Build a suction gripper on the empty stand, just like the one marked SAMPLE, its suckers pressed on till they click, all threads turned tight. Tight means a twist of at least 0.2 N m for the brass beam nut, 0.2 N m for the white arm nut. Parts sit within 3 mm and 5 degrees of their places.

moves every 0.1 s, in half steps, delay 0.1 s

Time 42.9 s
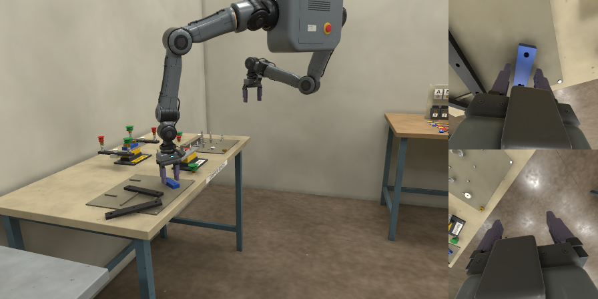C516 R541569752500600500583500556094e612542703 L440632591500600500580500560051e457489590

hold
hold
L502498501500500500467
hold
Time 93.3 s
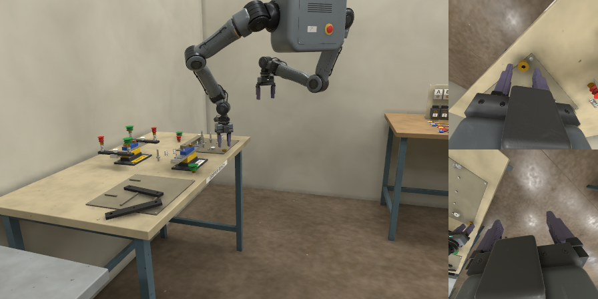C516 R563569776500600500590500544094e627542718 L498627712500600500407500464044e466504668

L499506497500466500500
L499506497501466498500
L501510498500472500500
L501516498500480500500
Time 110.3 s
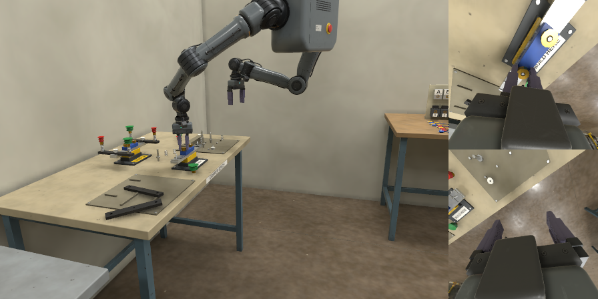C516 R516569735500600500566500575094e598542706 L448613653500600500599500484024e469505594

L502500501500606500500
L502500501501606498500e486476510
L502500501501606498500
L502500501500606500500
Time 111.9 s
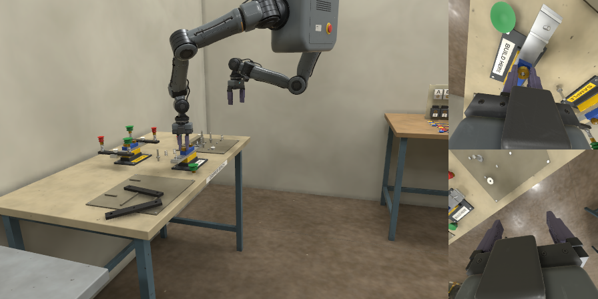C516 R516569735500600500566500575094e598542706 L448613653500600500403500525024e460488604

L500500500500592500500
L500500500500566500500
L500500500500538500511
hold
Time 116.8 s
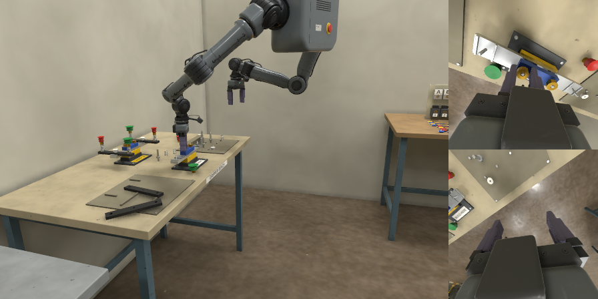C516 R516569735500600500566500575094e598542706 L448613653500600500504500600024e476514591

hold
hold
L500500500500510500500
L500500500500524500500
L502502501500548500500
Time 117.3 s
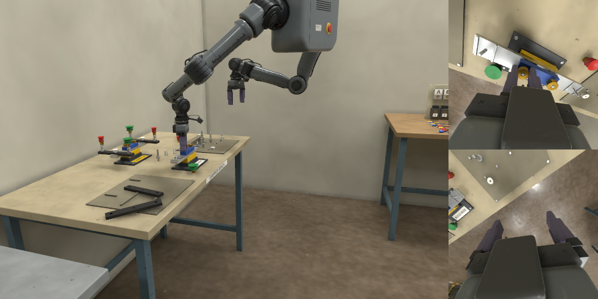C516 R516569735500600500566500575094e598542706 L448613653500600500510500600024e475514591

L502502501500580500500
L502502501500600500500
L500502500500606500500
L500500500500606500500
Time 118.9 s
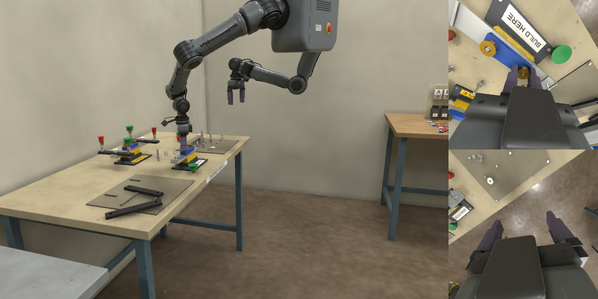C516 R516569735500600500566500575094e598542706 L448613653500600500499500400024e465499597

L500500500500606500500
L499500502500606500500
L499500502500606500500
L501500503500606500500
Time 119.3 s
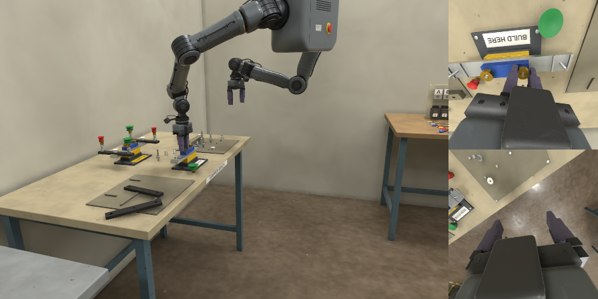C516 R516569735500600500566500575094e598542706 L448613653500600500427500431024e462494600

L501500503501606498500
L501500503501606498500
L501500503500606500500
L501500503500606500500
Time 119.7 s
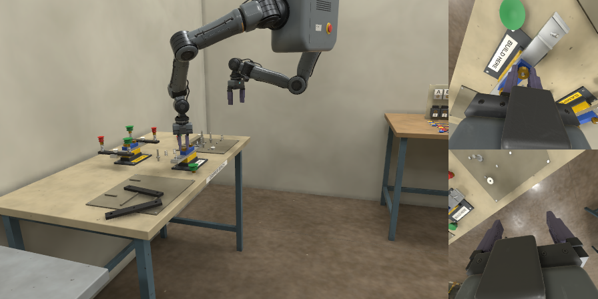C516 R516569735500600500566500575094e598542706 L448613653500600500400500505024e461490603

L501500503501606498500e491474525
L501498503501590498500
L501498503500564500500
L501498503500538500511
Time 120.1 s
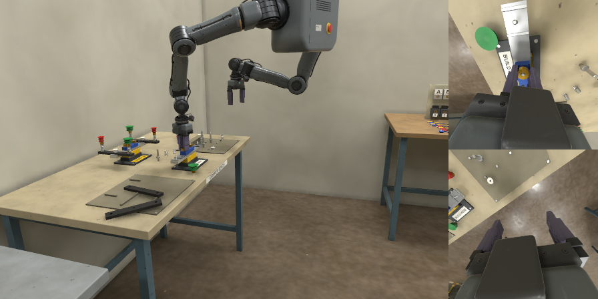C516 R516569735500600500566500575094e598542706 L448613653500600500428500570024e459486607

L501498503500516500500
hold
hold
L499500497
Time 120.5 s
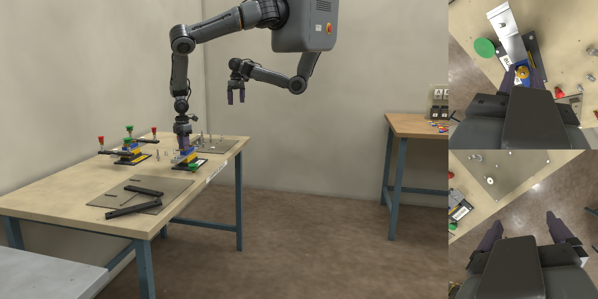C516 R516569735500600500566500575094e598542706 L448613654500600500437500578035e459485608

hold
L501502498500492500500
L500502500500476500500
L500500500500450500500
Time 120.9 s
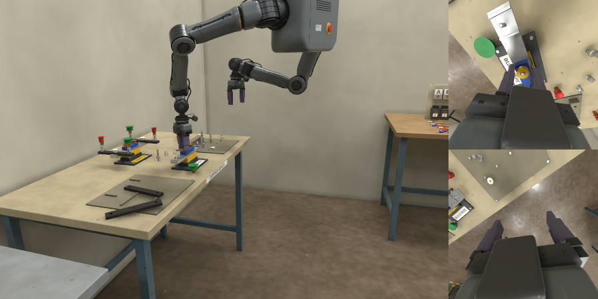C516 R516569735500600500566500575094e598542706 L448613653500600500433500575035e459486607

L501500498500420500500
L500500500500400500500
L500500500500396500500
L498500499500394500500
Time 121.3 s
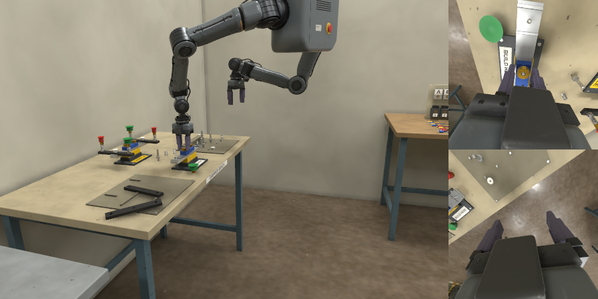C516 R516569735500600500566500575094e598542706 L448613653500600500402500521035e460490603

L498500499500394500500
L500500500500394500500
L500500500500394500500
L500500500500394500500
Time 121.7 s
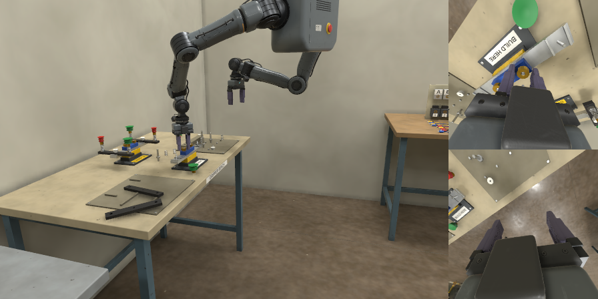C516 R516569735500600500566500575094e598542706 L448613653500600500417500444035e463494599

L500500500500394500500
L500500500498396499500e507514493
L500502500498396499500
L502500501500394500500
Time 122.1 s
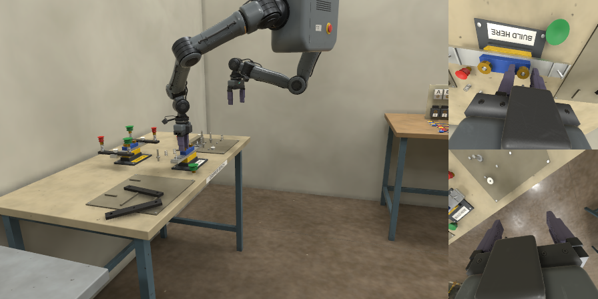C516 R516569735500600500566500575094e598542706 L448613653501600500483500401035e464498597

L502500501499394502500
L498500499499394502500
L499500502500394500500
L501500498500394500500
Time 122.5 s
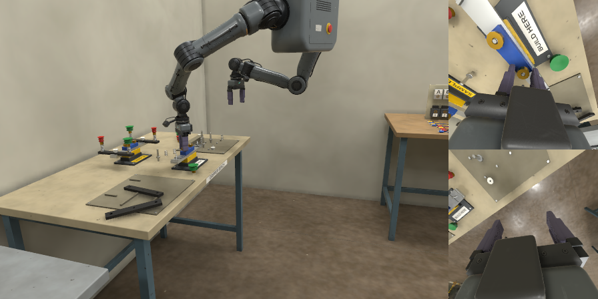C516 R516569735500600500566500575094e598542706 L448613653500600500560500420035e467503595

L500500500500396500500e509514497
L500502500500396500500
L499500502500394500500
L502500501500394500500
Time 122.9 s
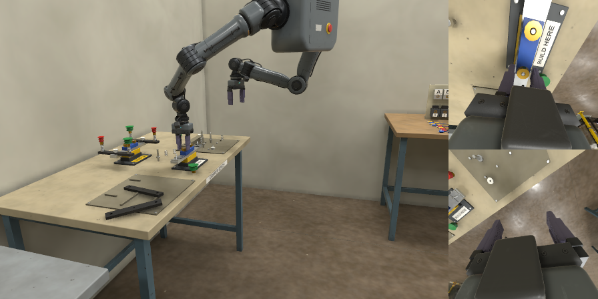C516 R516569735500600500566500575094e598542706 L448613653500600500599500488035e470506593

L500500500500394500500
L500502500500394500500
L501500498498394499500e511516498
L500500500500394500500
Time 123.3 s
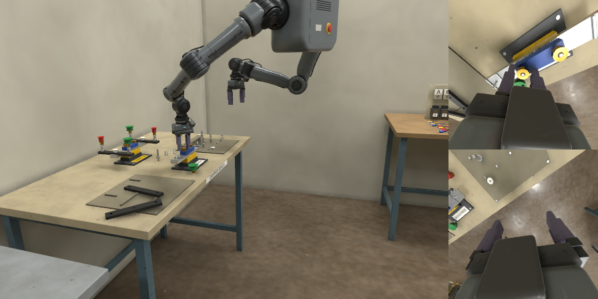C516 R516569735500600500566500575094e598542706 L448613653500600500577500564035e473511592

L499500502500394500500
L503502499500410500500
L500500500500436500500
L498500499500462500500
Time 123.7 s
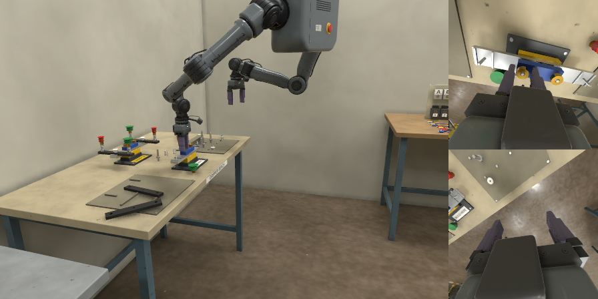C516 R517569735500600500566500575094e598542706 L448613653500600500516500599035e476514591

L500500500500484500500
hold
hold
hold
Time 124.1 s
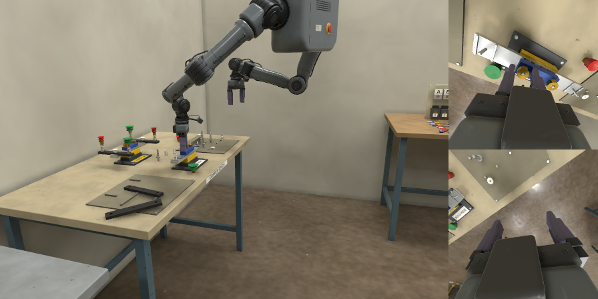C516 R516569735500600500566500575094e598542706 L448613653500600500504500600035e476515591

L500500500500500500475
hold
hold
hold
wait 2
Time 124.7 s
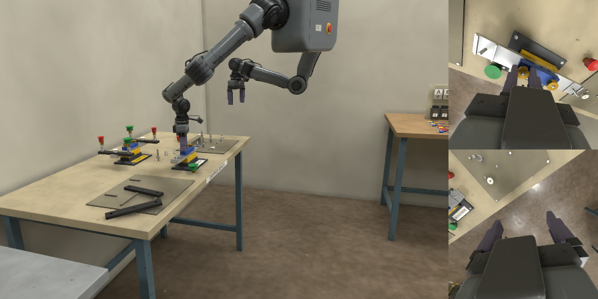C516 R516569735500600500566500575094e598542706 L448613653500600500504500600025e476515591

L500500500500510500500
L500500500500524500500
L500500500500548500500
L500500500500576500500
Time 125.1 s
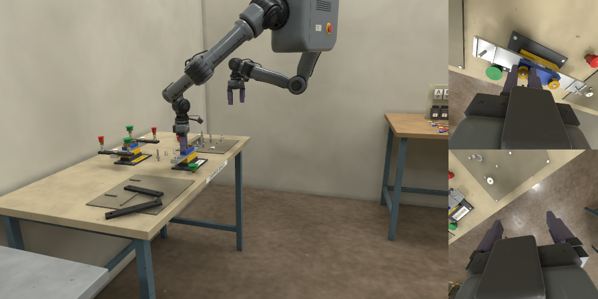C516 R516569735500600500566500575094e598542706 L448613653500600500517500598024e475514591

L499500502500594500500e482478505
L499500502500600500500
L499500502500600500500
L499500502500600500500
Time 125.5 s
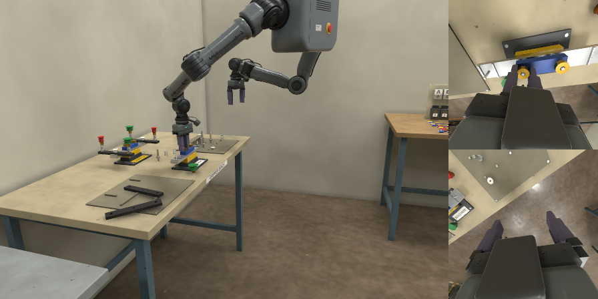C516 R516569735500600500566500575094e598542706 L448613653500600500577500563024e472510592

L499500502501586498500
L501500503501558498500
L501500503500538500500
L501500503500534500500
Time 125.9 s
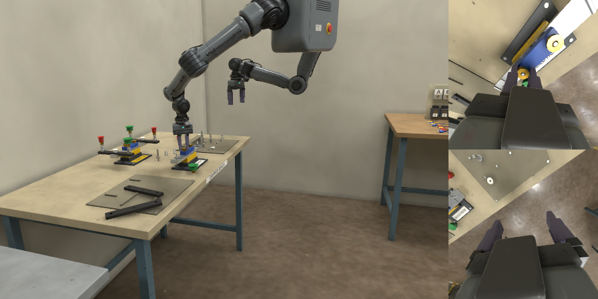C516 R516569735500600500566500575094e598542706 L448613653500600500599500513024e470507593

L501500503500534500500
L501500503500532500500
L501500503501548498500
L501500503501576498500e488482507
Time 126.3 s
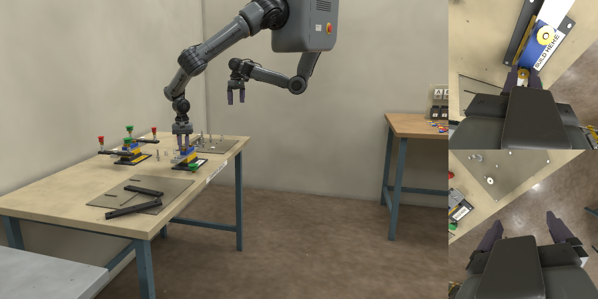C516 R516569735500600500566500575094e598542706 L448613653500600499599500486024e469506594

L501500503501578498500
L501500503500556500500
L501500503500538500500
L502500501500534500500
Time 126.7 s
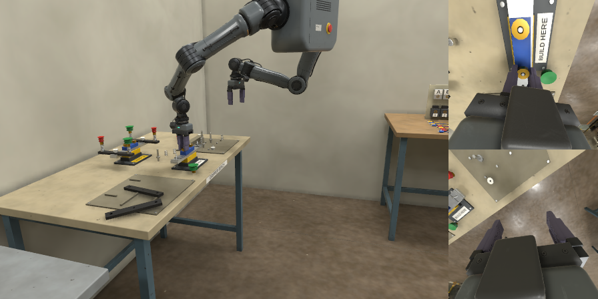C516 R516569735500600500566500575094e598542706 L448613653500600499580499440024e467503595

L502500501500534500500
L502500501501532498500
L502500501501548498500
L502500501500576500500
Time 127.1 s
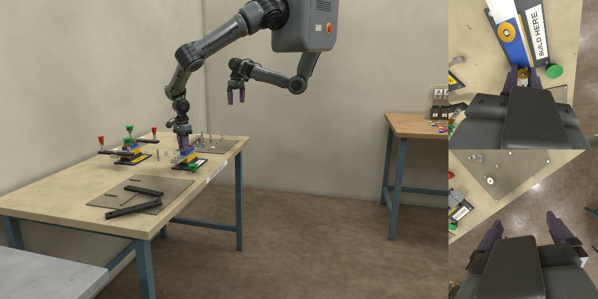C516 R516569735500600500566500575094e598542706 L448613653501600500562499421024e467502595

L502500501500578500500
L502500501500556500500
L502500501500540500500
L502500501500534500500
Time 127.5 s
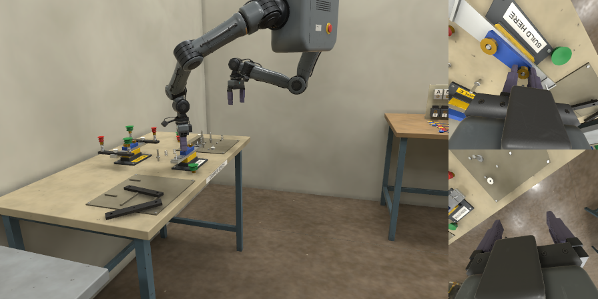C516 R516569735500600500566500575094e598542706 L448613653500600499517499401024e465500597

L502500501500532500500
L502500501500532500500
L502500501501548498500e492486509
L502500501501576498500
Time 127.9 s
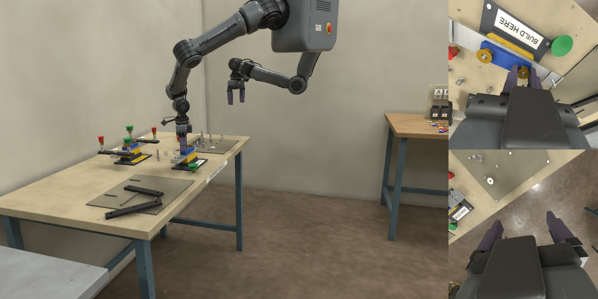C516 R516569735500600500566500575094e598542706 L448613653500600499490499401024e464498598

L502500501500594500500
L502500501502600501500
L502500501501600498500
L502500501501600498500
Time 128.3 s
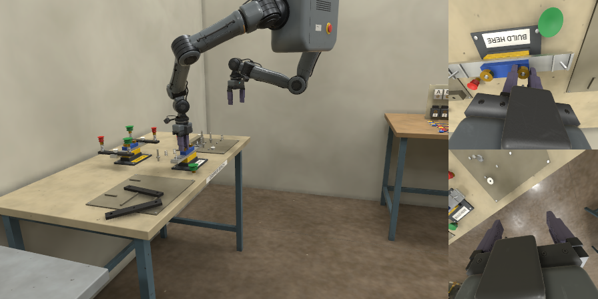C516 R516569735500600500566500575094e598542706 L448613653500600500428500431024e462494600

L502500501501592498500
L500498500500576500500
L500498500500556500500
L500498500500536500500
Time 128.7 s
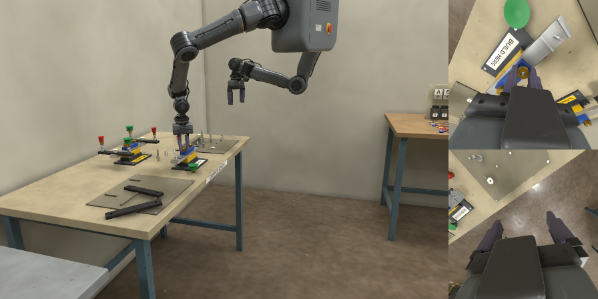C516 R516569735500600500566500575094e598542706 L448613653500600500400500492024e461491602

L500498500500524500500
L500498500500522500500
L500498500500522500500
L500498500501522498500
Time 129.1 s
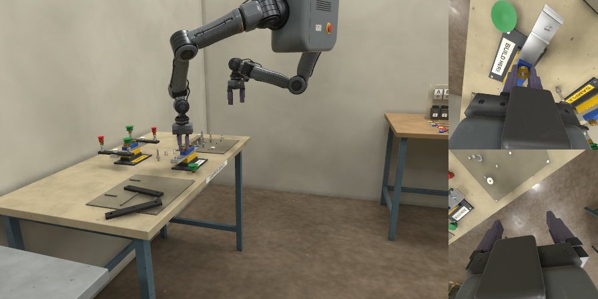C516 R516569735500600500566500575094e598542706 L448613653500600500400500507024e461490603

L500498500501522498500
L500498500500522500500
L500498500500522500500
L500498500500522500500
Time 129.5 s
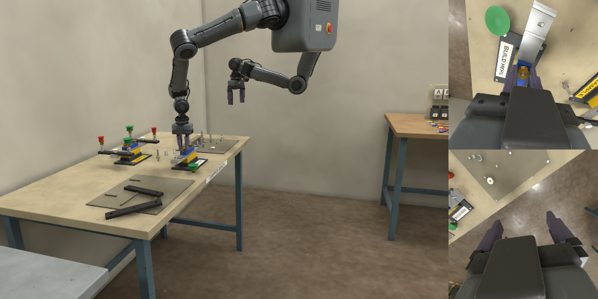C516 R516569735500600500566500575094e598542706 L448613653500600500403500522024e460490604

L500500500500492500500
hold
hold
hold
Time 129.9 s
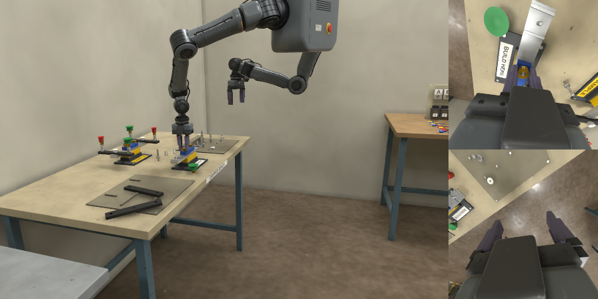C516 R516569735500600500566500575094e598542706 L448613653500600500402500521024e461490603

hold
L500500500500518500500
L500500500500538500500
L500500500500546500500
L498500499500546500500
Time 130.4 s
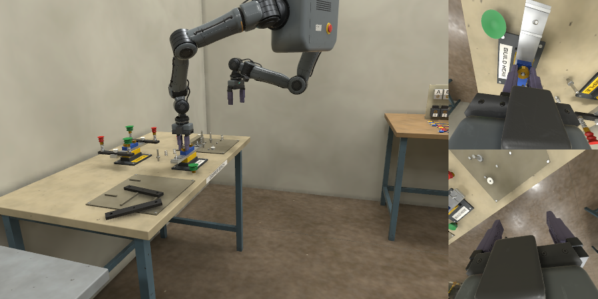C516 R516569735500600500566500575094e598542706 L448613653500600500407500537025e460489604

L498500499500546500500
L500500500500546500500
L500500500500546500500
L500500500500542500500
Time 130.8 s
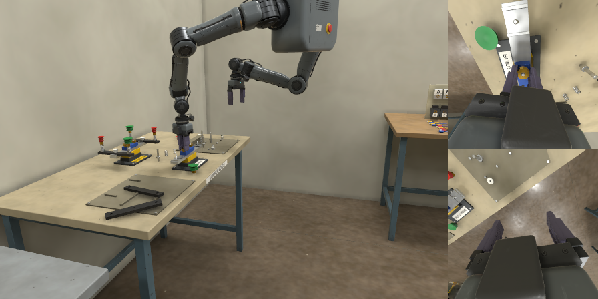C516 R516569735500600500566500575094e598542706 L448613653500600500425500566025e459487606

L500500500500526500500
L499500502500510500513
hold
hold
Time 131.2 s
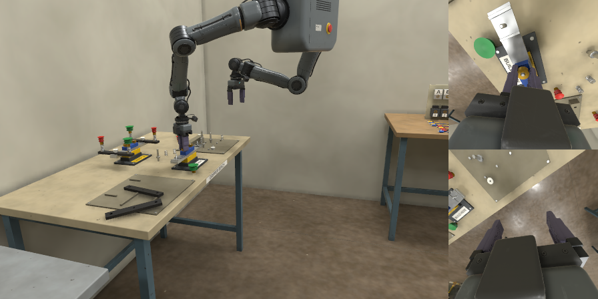C516 R516569735500600500566500575094e598542706 L448613653500600500436500577024e459486607

hold
L500500500500500500500
hold
hold
hold
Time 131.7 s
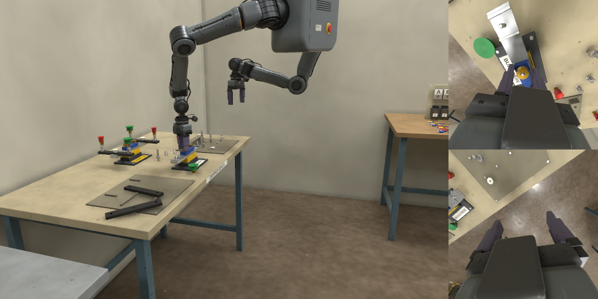C516 R516569735500600500566500575094e598542706 L448613653500600500436500577037e459486607

hold
L500496500
L501476498
L499458494500498500511
L493460478500488500500
L490470462500476500500
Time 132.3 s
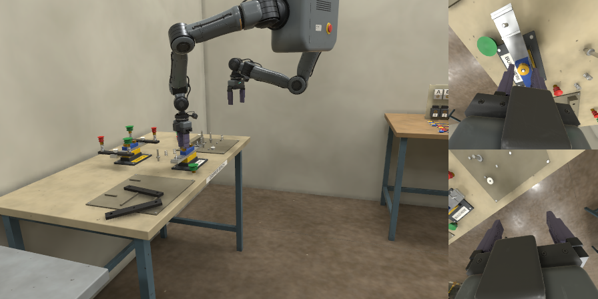C516 R516569735500600500566500575094e598542706 L447607652500600500435500576037e458482602

L488480449497466501500
L486488445497464501500
L485492444498464499500
L485492440498462499500
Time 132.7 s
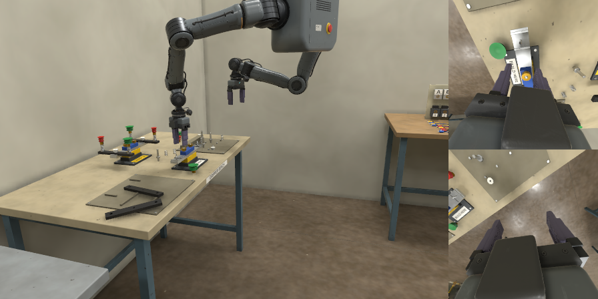C516 R516569735500600500566500575094e598542706 L445603641500600499418501558048e459479591

L487490441499462502500
L487490441499464502500
L486492442498464499500
L486492442498462499500
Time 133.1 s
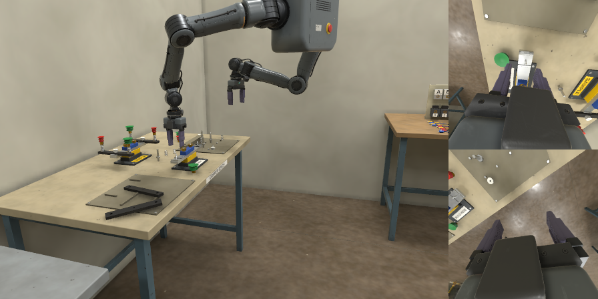C516 R516569735500600500566500575094e598542706 L441601628500600498405501532048e461478581

L486490442497462501500
L486490442499464502500
L486492442500464500500
L487492441498462499500
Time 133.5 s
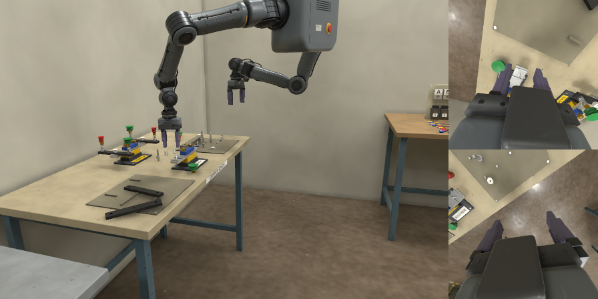C516 R516569735500600500566500575094e598542706 L438599615501600497400501504048e464476572

L486490442497462501500
L486490442497464501500
L487492441498464499500
L486492442500462500500
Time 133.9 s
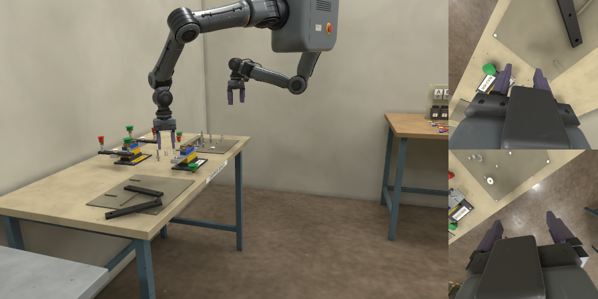C516 R516569735500600500566500575094e598542706 L435597602502600496403501475048e467474565

L484490441499462502500
L487490441497464501500
L487492441498464499500
L486492442500464500500
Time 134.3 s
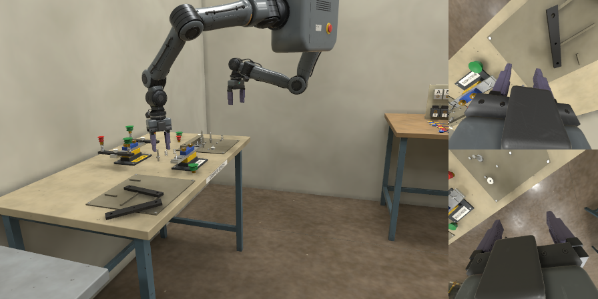C516 R516569735500600500566500575094e598542706 L431595589503600496414500449048e470472559

L485490444500462500500
L487490443499462497500
L487490443499464497500
L486490442498464499500
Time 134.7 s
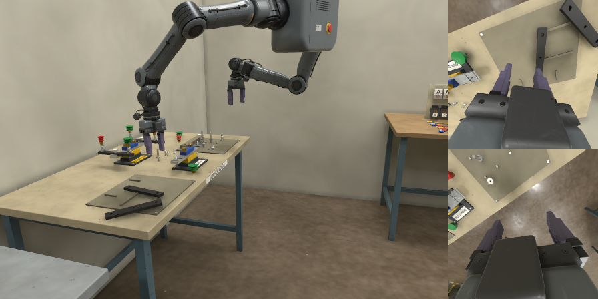C516 R516569735500600500566500575094e598542706 L428593577505600497432501426048e473471555

L486490442498464499500
L486492442500462500500
L486492442500462500500
L487490443499464497500
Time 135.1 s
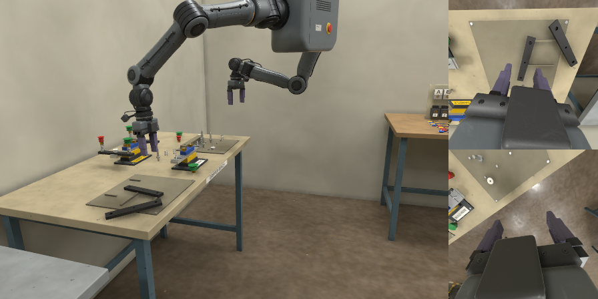C516 R516569735500600500566500575094e598542706 L425591564507600498456501410048e474471553

L487490443499464497500
L487492443498462499500
L486492442498462499500
L485490444498464499500
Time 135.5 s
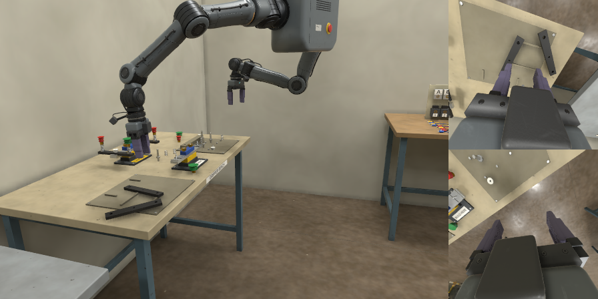C516 R516569735500600500566500575094e598542706 L422589551509600500483501401048e474472554

L486490442500464500500
L486490442500464500500
L486492445499464497500e487514523
L487492451499466497500
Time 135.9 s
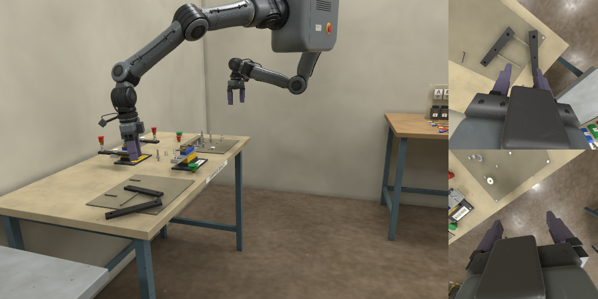C516 R516569735500600500566500575094e598542706 L419587539509600502512501401048e472475557

L487492458500472500500
L492494461498478499500
L493496474498484499500
L496498485500488500500
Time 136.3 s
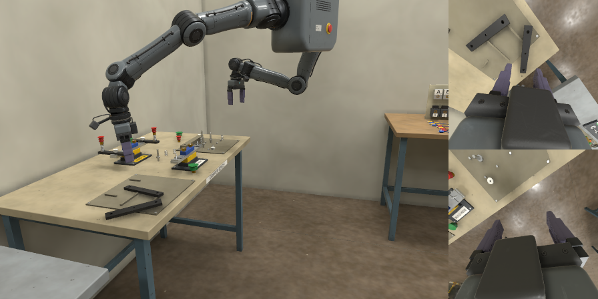C516 R516569735500600500566500575094e598542706 L416585530510599504532500405048e470480561

L498500492
L499500497
hold
hold
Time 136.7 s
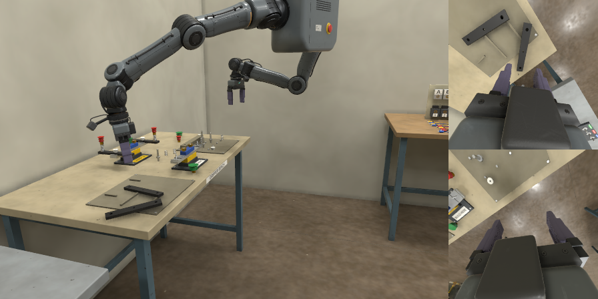C516 R516569735500600500566500575094e598542706 L416585528510599504535500406048e471481561

hold
R500506500 L500506500
R500518500e500518500 L500518500e500518500
R500530500e500534500 L500532500e501530498
R500540500e500542500 L501540498e500540500
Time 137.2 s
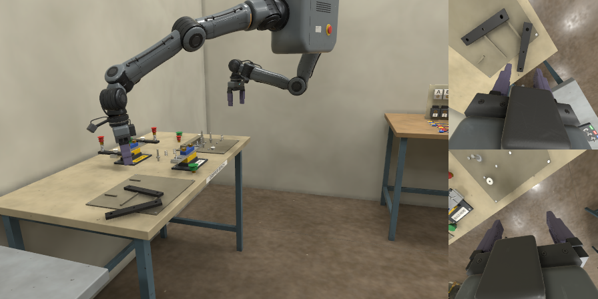C516 R516573735500600500566500575094e598546706 L416589528510599504535500406048e470484561

R500548500e503542499 L500548500e501548503
R500552500e503542499 L500552500e499552504
R502546501e503542499 L500546500e501546503
R500540500e500540500 L498540499e500540500
